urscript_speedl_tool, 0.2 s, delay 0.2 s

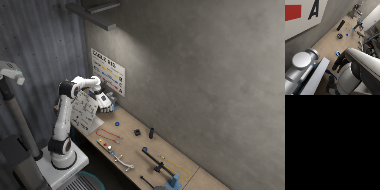R -219 1388 1289, -9 99 12, 73 15 -67, 10, tips 24 44 154, 25 89 156, 9 62 105, -14 57 94, -31 56 84. Base. Camera 1439, 5 68 74, 100 -8 0

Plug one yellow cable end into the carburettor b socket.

speedl(in_tool([-0.024, 0.132, -0.147, 0.23, -0.26, -0.69]), a=5)
rq_move(234)
set_thumb([0.000, 0.000, 0.000])
set_index([0.000, 0.000, 0.000])
set_middle([0.000, 0.000, 0.000])
set_ring([0.000, 0.000, 0.000])
set_little([0.000, 0.000, 0.000])
set_base([0.000, 0.000, 0.00])
